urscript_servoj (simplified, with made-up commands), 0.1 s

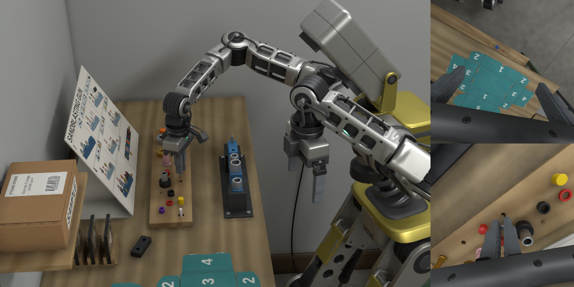R joints 109 49 -116 93 -78 78 -100, 480 -269 67, 0 0 -100, 64 77 0, 6. L joints 147 52 -107 95 128 -115 47, 350 270 355, 0 0 -100, 0 100 0, 110. Torso joints 375. Camera 891 1368 1244, -25 -80 -55, -95 32 -3
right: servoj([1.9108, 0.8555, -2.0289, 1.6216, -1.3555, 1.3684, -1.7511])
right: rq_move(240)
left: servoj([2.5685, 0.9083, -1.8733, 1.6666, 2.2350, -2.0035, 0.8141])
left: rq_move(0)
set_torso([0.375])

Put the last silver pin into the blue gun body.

right: servoj([1.9826, 0.9150, -2.0074, 1.7151, -1.3385, 1.4367, -1.7140])
right: rq_move(246)
left: servoj([2.5694, 0.9083, -1.8728, 1.6677, 2.2357, -2.0036, 0.8154])
